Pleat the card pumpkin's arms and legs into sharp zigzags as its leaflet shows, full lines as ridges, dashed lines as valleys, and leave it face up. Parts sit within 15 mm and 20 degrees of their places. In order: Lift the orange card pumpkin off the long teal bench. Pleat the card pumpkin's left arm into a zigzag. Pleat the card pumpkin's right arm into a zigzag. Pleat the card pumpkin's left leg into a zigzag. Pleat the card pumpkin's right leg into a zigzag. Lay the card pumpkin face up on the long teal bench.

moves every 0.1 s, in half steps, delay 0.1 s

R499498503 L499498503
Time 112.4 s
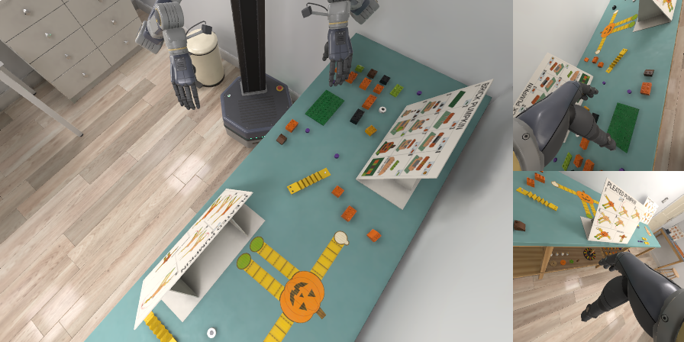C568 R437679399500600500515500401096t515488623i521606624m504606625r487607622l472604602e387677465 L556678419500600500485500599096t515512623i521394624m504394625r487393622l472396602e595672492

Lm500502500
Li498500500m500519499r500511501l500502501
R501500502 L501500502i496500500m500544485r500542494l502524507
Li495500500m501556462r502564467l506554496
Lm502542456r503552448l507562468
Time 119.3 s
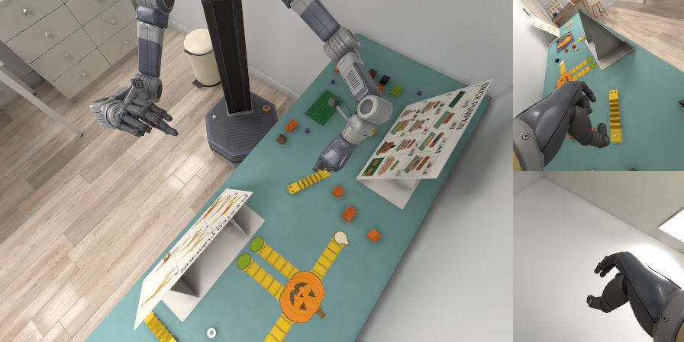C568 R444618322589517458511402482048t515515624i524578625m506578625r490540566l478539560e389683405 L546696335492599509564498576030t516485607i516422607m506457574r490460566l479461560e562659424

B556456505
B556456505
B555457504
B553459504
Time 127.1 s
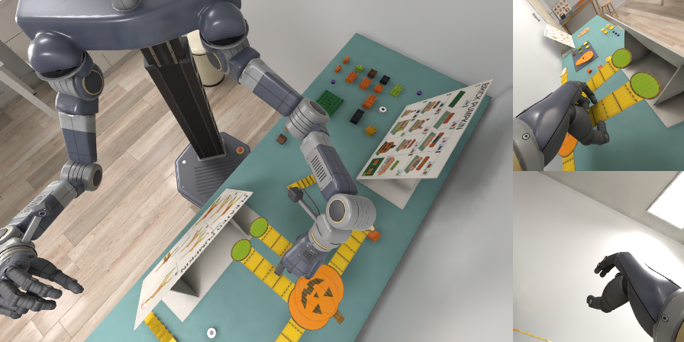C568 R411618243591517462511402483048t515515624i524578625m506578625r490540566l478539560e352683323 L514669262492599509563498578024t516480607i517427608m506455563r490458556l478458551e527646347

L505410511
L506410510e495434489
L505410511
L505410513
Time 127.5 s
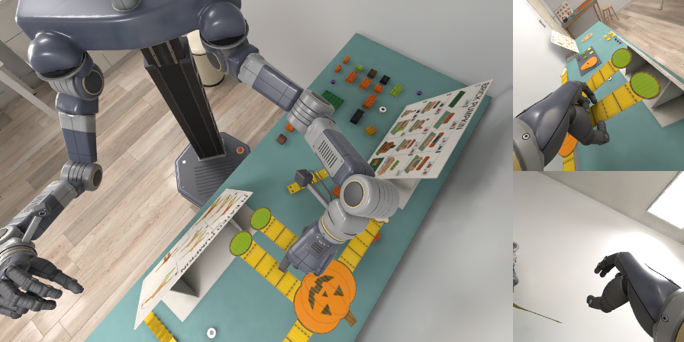C568 R411618243591517462511402483048t515515624i524578625m506578625r490540566l478539560e352684323 L516649264492599509563498578024t516480607i517427608m506455563r490458556l478458551e527634345

L504430509
L502466506
hold
hold
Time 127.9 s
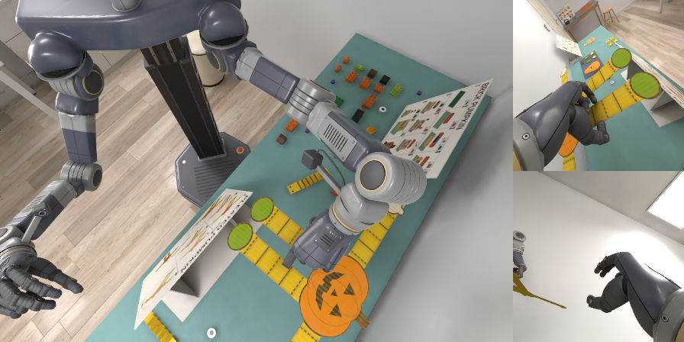C568 R411618243591517462511402483048t515515624i524578625m506578625r490540566l478539560e352684323 L517635266492599509563498578024t516480607i517427608m506455563r490458556l478458551e525623344

hold
hold
L497500503
hold
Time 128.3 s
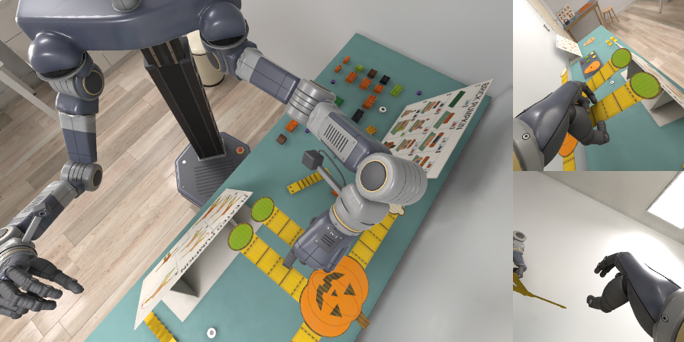C568 R411618243591517462512402483048t515515624i524578625m506578625r490540566l478539560e352684323 L517635266492599509563498578024t516480607i517427608m506455563r490458556l478458551e525623344

hold
hold
B499502501
Lt501490498r500499500 B495507503
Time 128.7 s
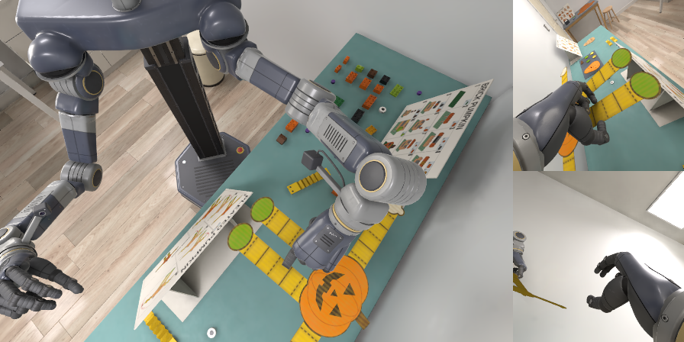C568 R411618243591517462511402483048t515515624i524578625m506578625r490540566l478539560e352684323 L517636266492599509563498578024t516480607i517427608m506455563r490458556l478458551e525623344

B488514507
B482522511
B476529514
B471535517
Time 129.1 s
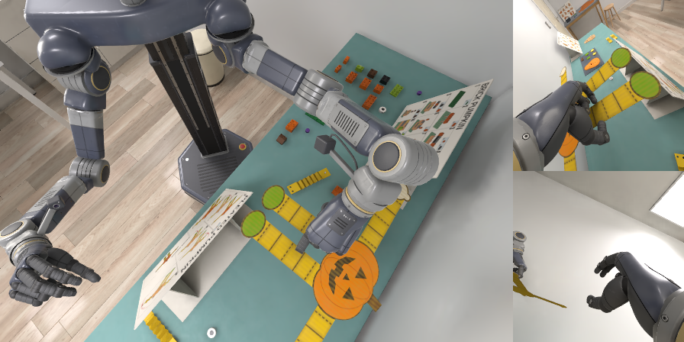C568 R420618249592517464512402483048t515515624i524578625m506578625r490540566l478539560e358684328 L525635275492599509561497579024t517480607i517427608m506455563r490457556l478458551e531623352

B467540520
B464544523
B460547524
L500500504 B458550525
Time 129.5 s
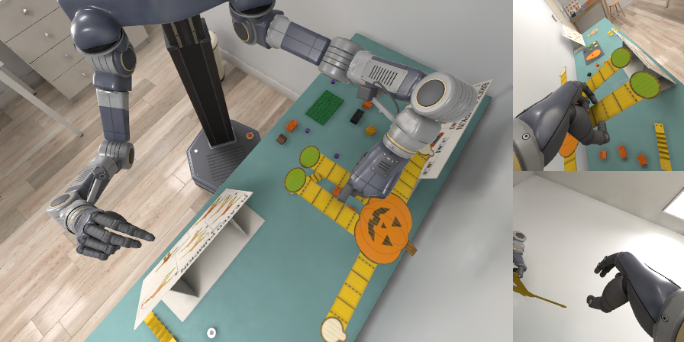C568 R442618266594517469513402484048t515515624i524578625m506578625r490540566l478539560e377684342 L545636297491599509556498583024t517480607i517427608m506455563r490457556l478458551e547623376

B456552526
B456552527
Lt501489497 B457552527
B459550525
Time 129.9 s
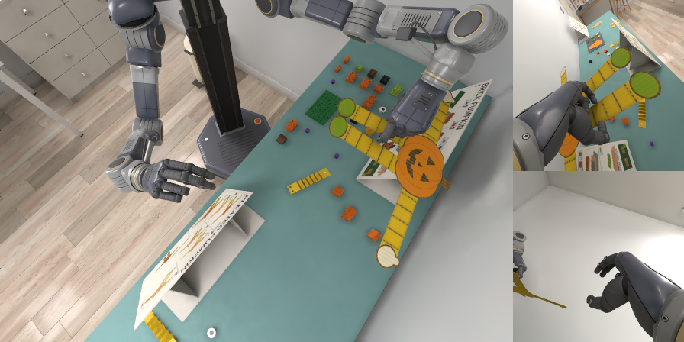C568 R474618296596517478514402485048t515515624i524578625m506578625r490540566l478539560e399684362 L574636336490599507549498587024t517480607i517427608m506455563r490457556l478458551e567624410

B460547524
B463543522
B468539519
B473533516
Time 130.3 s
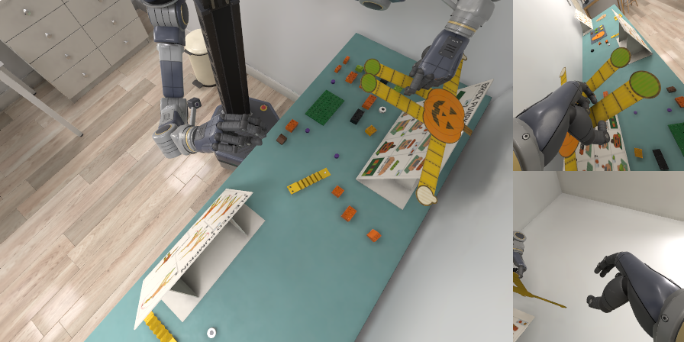C568 R498618321597517485515402486048t515515624i524578625m506578625r490540566l478539560e419684383 L595636369490599507542498591024t517480607i517427608m506455563r490457556l478458551e582624443

B478527514
B484520511
B490513507
B495506503
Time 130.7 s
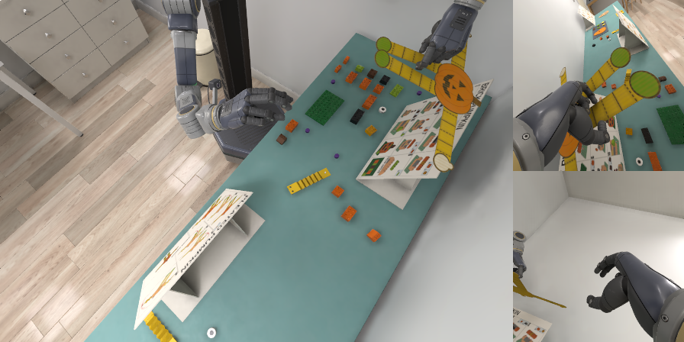C568 R509618334598517488516402487048t515515624i524578625m506578625r490540566l478539560e430683395 L604636385490599506539498592024t517480607i517427608m506455563r490457556l478458551e590623462

hold
hold
hold
hold
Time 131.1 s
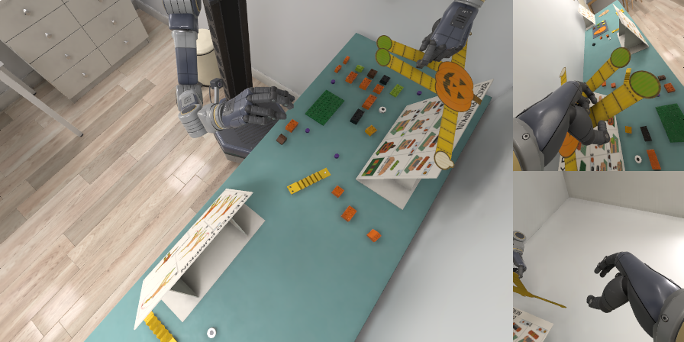C568 R510618335598517489516402487048t515515624i524578625m506578625r490540566l478539560e431683397 L605636387490599507539498592024t517480607i517427608m506455563r490457556l478458551e591623464

hold
L462504496500504500500
L423510487500510500500
L408512482500512500500
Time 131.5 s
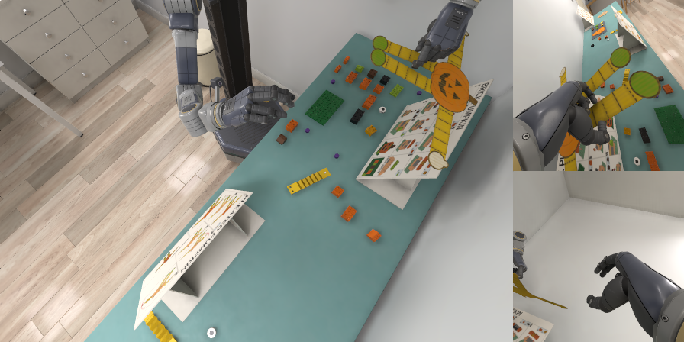C568 R510618336598517489516402487048t515515624i524578625m506578625r490540566l478539560e431684397 L600637386490599507541498591024t517480607i517427608m506455563r490457556l478458551e591625464

L408512482500512500500
L409512484500512500500e490522482
L411510485500512500500
L411510485499510503500
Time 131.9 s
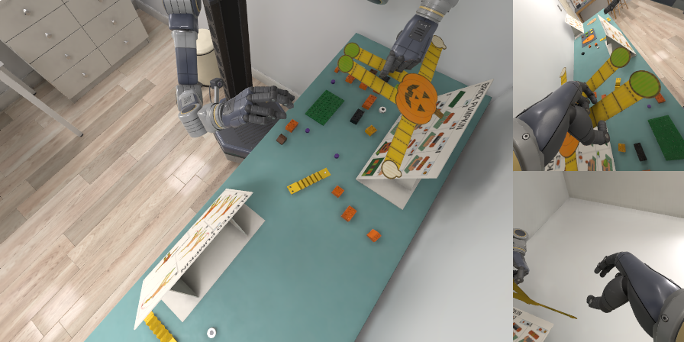C568 R510618336598517489516402487048t515515624i524578625m506578625r490540566l478539560e431684397 L582639382491599508548498588024t517480607i517427608m506455563r490457556l478458551e590632462

L411512485499510503500
L411512485500512500500
R500502504 L411512485500512500500e477510471
R507522512 L413510484500512500500e476508473
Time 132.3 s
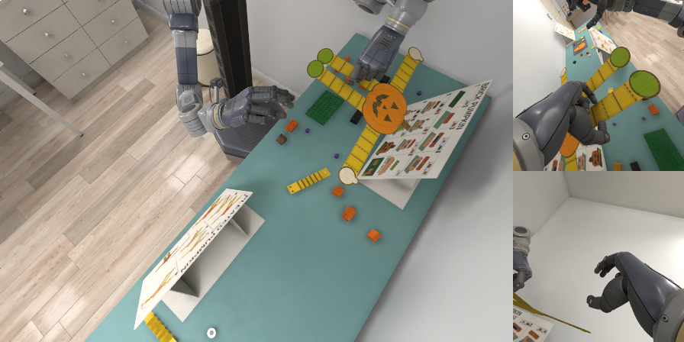C568 R510618336598517489516402487048t515515624i524578625m506578625r490540566l478539560e431683397 L561642378491599508556498583024t517480607i517427608m506455563r490457556l478458551e586636456

R517542521 L413510484498512501500e474504470
R521552524 L411512485499512503500
R521552524 L418512486501510502500
R522552526 L449506493500506500500
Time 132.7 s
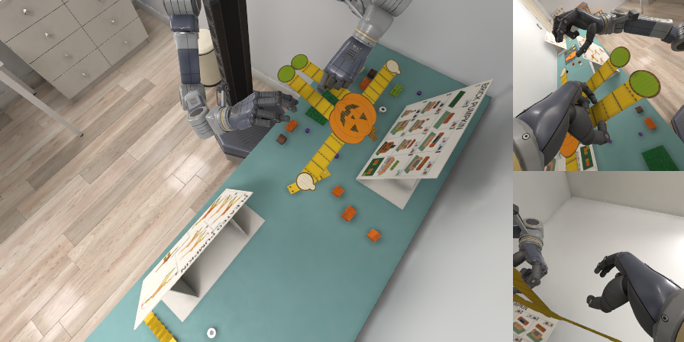C568 R513628339598517488516402487048t515515624i524578625m506578625r490540566l478539560e432688402 L542645374491599509563498577024t517480607i517427608m506455563r490457556l478458551e581638450

R519552525 L482500499
R522552526
R521548524
R513530516
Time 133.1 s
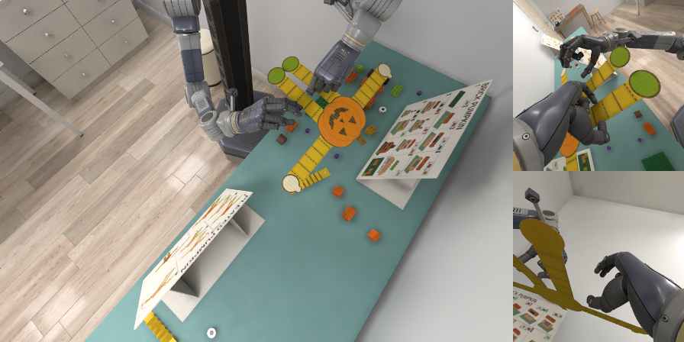C568 R518639344598517488516402487048t515515624i524578625m506578625r490540566l478539560e435695410 L537646373492599509565498576024t517480607i517427608m506455563r490457556l478458551e578638447

hold
hold
hold
R499498503
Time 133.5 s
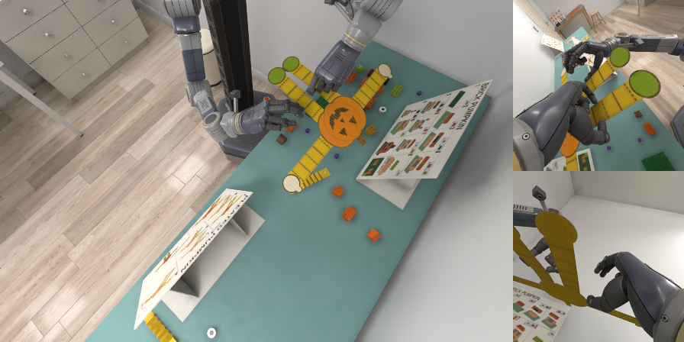C568 R519642345598517488516402487048t515515624i524578625m506578625r490540566l478539560e435696412 L537646373492599509565498576024t517480607i517427608m506455563r490457556l478458551e578638447

hold
L502498504
hold
L501498502
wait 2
R537510500505498507500t500505500i500496500m500496500
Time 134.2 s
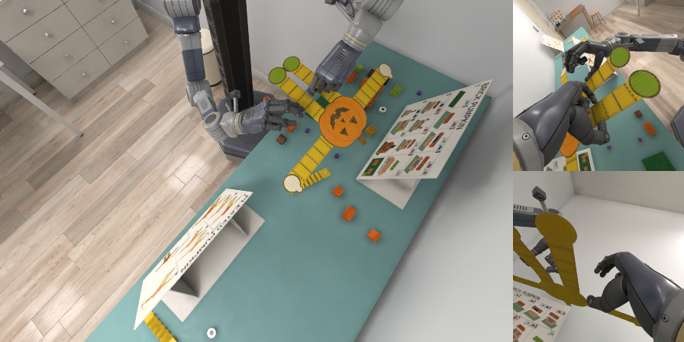C568 R519642345598517489516402487048t515515624i524578625m506578625r490540566l478539560e435696412 L538645373492599509565498576024t517480607i517427608m506455563r490457556l478458551e578638447

R575522497507498512500i500495500m500495500e515482474
R584524498507498512500t500505500i500495500m500495500
R570520497506500508500t500504500i500495500m500495500
R559516497502500506500t500504500i500495500m500495500
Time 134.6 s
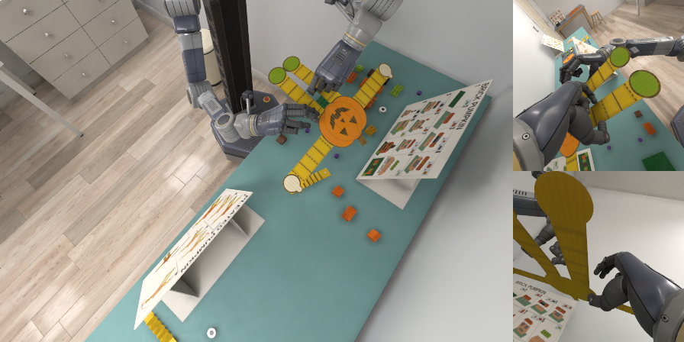C568 R531646345597524491522404483039t515520624i524574625m506574625r490540566l478539560e438693409 L538645373492599509565498576024t517480607i517427608m506455563r490457556l478458551e578638447

R549512497i500495500m500495500
R527506502t500504500i500495500m500495500
R508502503500502500500t500504500i500495500m500495500
Rt500504500i500495500m500495500
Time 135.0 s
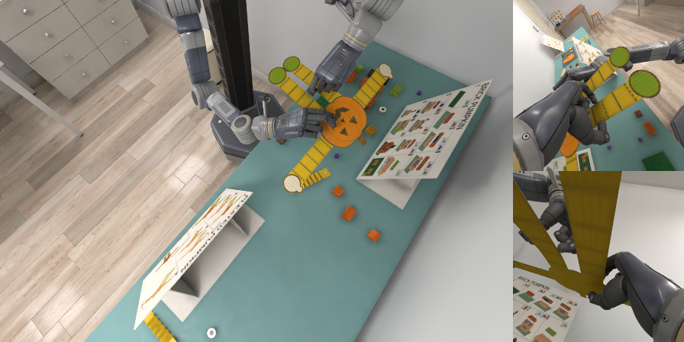C568 R541649344596527492525405482031t515523624i524569625m506569625r490540566l478539560e443691406 L538645373492599509565498576024t517480607i517427608m506455563r490457556l478458551e578638447

Rt500504500i500495500m500495500
Rt500504500i500495500m500495500
Rt500504500i500495500m500495500
Rt500505500i500495500m500495500
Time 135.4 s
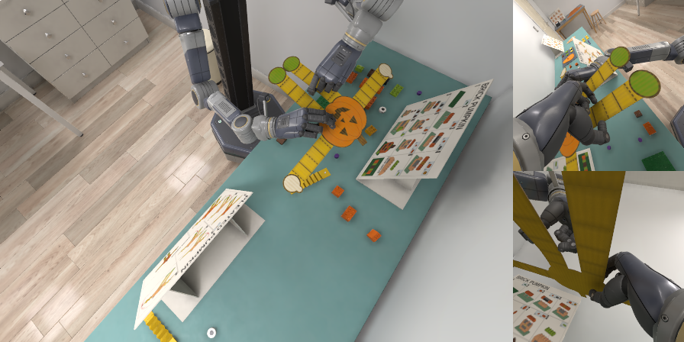C568 R541649344596527491525405482019t515528624i524562626m506562625r490540566l478539560e443692407 L538645373492599509565498576024t517480607i517427608m506455563r490457556l478458551e578638447

Rt499505500i500494500m500495500
Rt499505500i500494500m500495500
Rt500505500i500494500m500495500
Rt500505500i500495500m500495500
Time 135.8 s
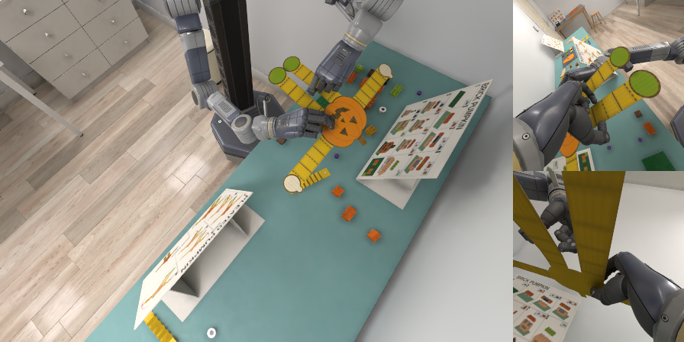C568 R541649344596527491525405482007t515534624i524555626m506556625r490540566l478539560e443692407 L538645373492599509565498576024t517480607i517427608m506455563r490457556l478458551e578638447

Rt500505500 Lt500489496
Rt500505500
Rt501507498i499495498m500497498
Rt502519492i497489495m499491494r500500497l501500498
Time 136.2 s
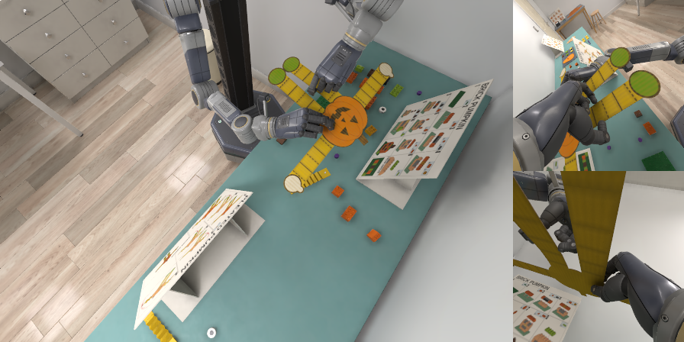C568 R541649344596527491525405482000t515538625i524552626m506552626r490540566l478539560e443692407 L538645373492599509565498576024t517480607i517427608m506455563r490457556l478458551e578638447

Rt504529485i495484492m499486491
Rt504532483i495483492m499485491r500500497l501501497
Rr500500497l501501497
Rr500500497
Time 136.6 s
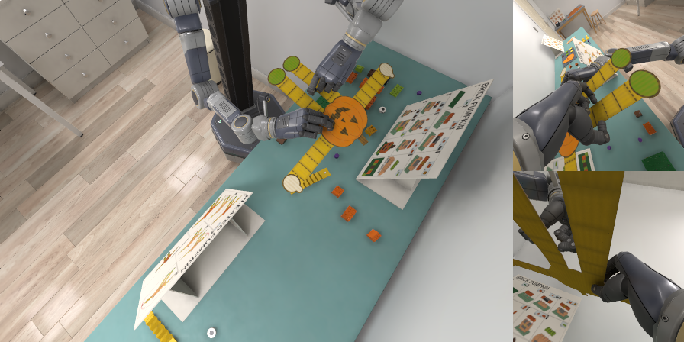C568 R541649344596527491525405482000t515539624i525549625m505550624r490540563l479539557e443692407 L538645373492599509565498576024t517480607i517427608m506455563r490457556l478458551e578638447

Ri495483492m500486492r500500497l500500498
Rr500500497l500500498
Rl501498499
hold
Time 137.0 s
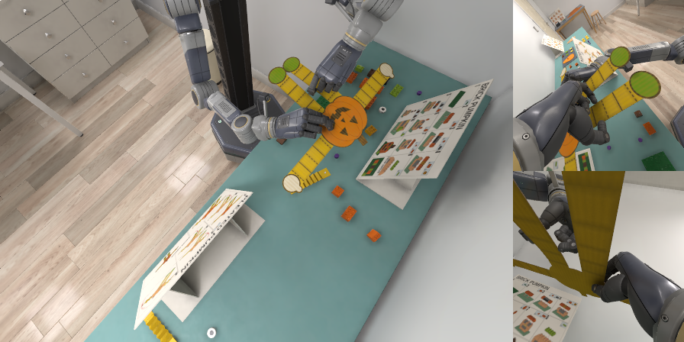C568 R541649344596527491525405482000t515540624i524550625m506550624r490540560l479540554e443692407 L538645373492599509565498576024t517480607i517427608m506455563r490457556l478458551e578638447

hold
hold
Ri494483492r500501500
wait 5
Lt500494498i501506498
Lt499500500i500501500
Lt500502500i500498500
Lt499503500i500497500
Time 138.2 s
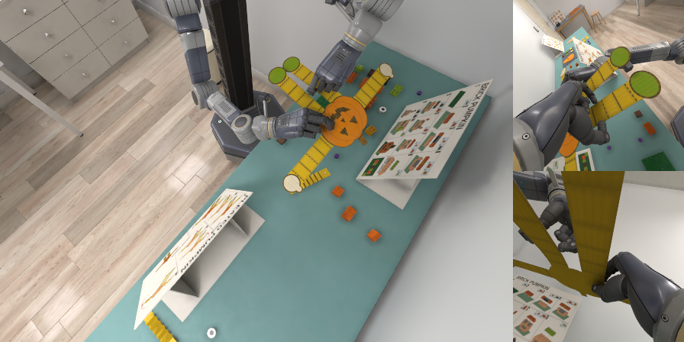C568 R541649344596527491525405482000t515540624i524550626m506550624r490541559l480538554e443692407 L538645373492599509565498576024t517481607i517427608m506455563r490457556l478458551e578638447

Lt499505500i499494500m500500501r500500501l500500501
Lt499507506i498492506m500501505r500502503l500501504
Lt499506505m500500506r500503504l500501503
Lm500500506r500502506l501502505
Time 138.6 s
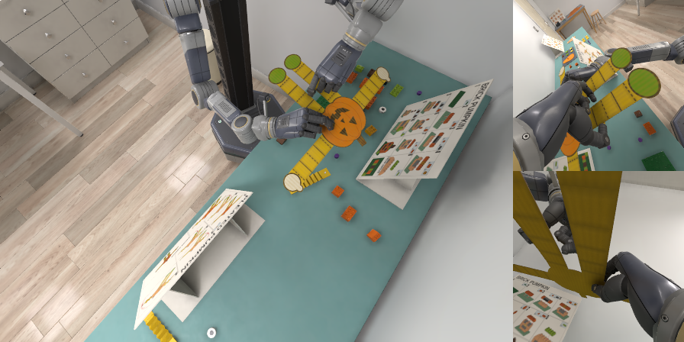C568 R541649344596527491525405482000t515540624i524550625m506550625r490541559l480538554e443692407 L538645373492599509565498576034t516487610i516419611m506456566r490458558l478459553e578638447

Lm500500506r500501504l500500503
Lm500501505l500500503
L501490502r500500502l500500502
L503472501r500500502
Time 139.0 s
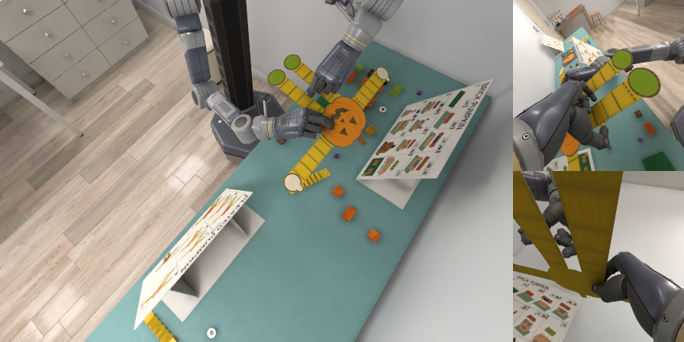C568 R541649344596527491525405482000t515540624i524549625m506550625r490541559l480538554e443692407 L538645373492599509565498576037t515489612i515418614m506456572r490460563l478460557e578638447

L503460503498498501500r500500502
L506462508494494500500r500500502l501500501
L511468515489488500500
L516474524485482500500
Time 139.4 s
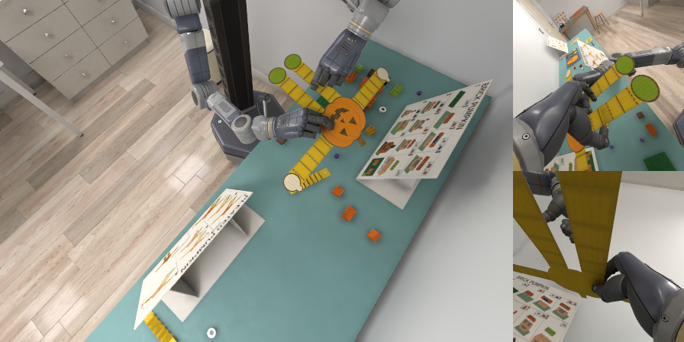C568 R541649344596527491525405482000t515540624i524550625m506550625r490541559l480538554e443692407 L539638374491599506562501578037t515489612i515418614m506457574r490460565l479460559e578635447

L519480531480478500500l500501501e537518541
L522484536477476501500e540526550
L522486538477474501500e537530552
L520486537477474501500e532528552
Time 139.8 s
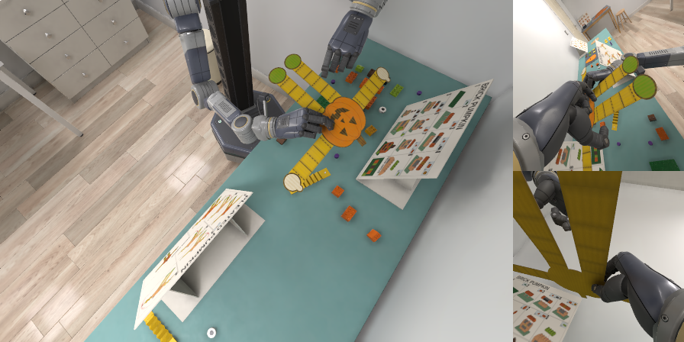C568 R541649344596527491525405482000t515540624i524550625m506550625r490541559l480538554e443692407 L544634379492599489548514587037t515489612i515418614m506457574r490460566l479461560e586638456

L519486535477476501500e527528549
L519488535478476500500e520530544
L514492529483480501500
L506494515491490499500
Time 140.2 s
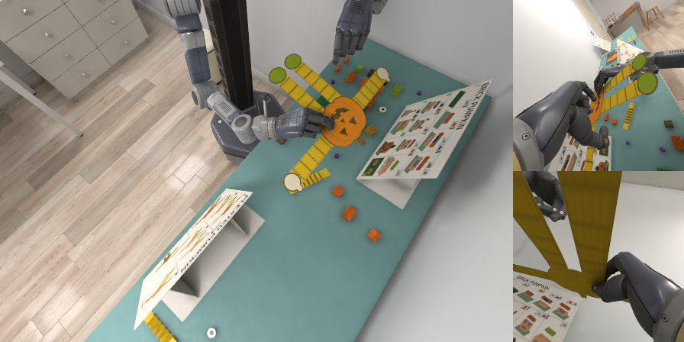C568 R542649344596527491525405482000t515540624i524550625m506550625r490541559l480538554e443692407 L548631386495595471531529590037t515489612i515418614m506457574r490460566l479461560e592644467

L502498506497496499500
hold
hold
hold
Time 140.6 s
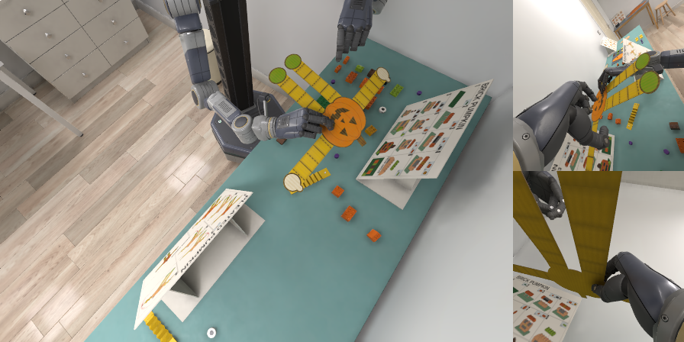C568 R542649344596527491525405482000t515540624i524550625m506550625r490541559l480538554e443692407 L549631387496595468528532591037t515489612i515418614m506457574r490460566l479461560e593646469

hold
hold
L496498502
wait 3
Lt500500501i500499501m500500501
Lt501504506i501494507m499499512
